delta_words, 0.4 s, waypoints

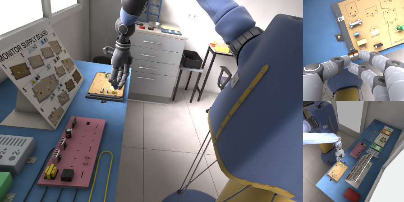R -84 435 790, -4 100 8, 36 -6 93, 5, tips 0 -18 176, 15 20 179, -15 -1 174. Camera 531, 9 53 84, 99 -17 0

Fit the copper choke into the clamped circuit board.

R right 11 down 36 away 31 tipaway 1 close 5t500510496i500484495m500501499
